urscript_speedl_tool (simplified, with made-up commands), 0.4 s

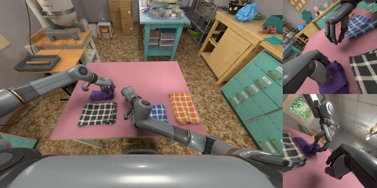R -104 515 353, -27 85 44, -46 -52 72, 6, tips 17 35 123, 25 59 125, 6 58 125, -14 59 121. L -227 531 399, -4 100 -3, -91 -5 -41, 4, tips 18 -41 121, 25 -62 125, 6 -61 124, -13 -58 122. Base. Head 0 54. Camera 695, 0 81 58, 100 0 0

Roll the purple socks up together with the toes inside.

right: speedl(in_tool([0.000, 0.000, 0.000, 0.00, 0.00, 0.00]), a=5)
right: rq_move(238)
right: set_thumb([0.000, 0.000, 0.000])
right: set_index([0.000, 0.000, 0.000])
right: set_middle([0.000, 0.000, 0.000])
right: set_ring([0.000, 0.000, 0.000])
left: speedl(in_tool([-0.004, 0.019, -0.022, 0.52, -0.01, 0.13]), a=5)
left: rq_move(255)
left: set_thumb([0.000, 0.000, 0.000])
left: set_index([0.000, 0.000, 0.000])
left: set_middle([0.000, 0.000, 0.000])
left: set_ring([0.000, 0.004, -0.001])
set_base([0.000, 0.000, 0.000])
set_head([0.00, 0.00])
